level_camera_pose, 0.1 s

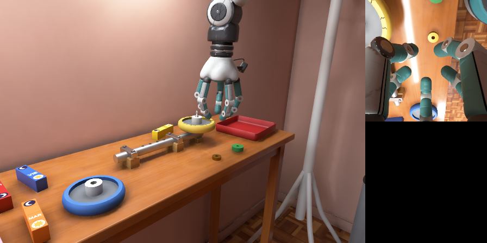R 96 175 673, -3 100 2, -24 2 -97, 46, tips 0 -31 147, 29 -10 147, 18 25 147, -18 25 147, -30 -9 147. Camera 311, 0 29 96, 100 -1 0
R524544418497600502476502403046t500500500i500500500m500500500r500500500l500500500

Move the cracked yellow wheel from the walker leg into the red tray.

R521539427491599507472504404046i501500500r499501500
